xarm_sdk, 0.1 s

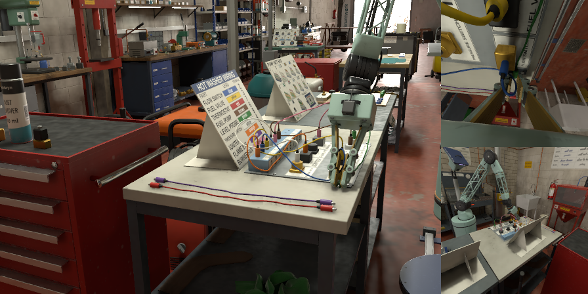R 710 -254 888, 60 10 -79, -17 99 0, 14. Base. Camera 1791 189 1315, -75 -59 -28, -61 79 -3
arm.set_servo_cartesian([709.6, -254.0, 888.2, -180.0, 37.4, -170.3])
arm.set_gripper_position(66)
base.move(0.0, 0.0, 0.0)

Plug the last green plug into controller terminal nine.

arm.set_servo_cartesian([718.1, -251.5, 890.2, -180.0, 37.3, -170.4])
arm.set_gripper_position(37)
base.move(0.0, -0.1, 0.0)
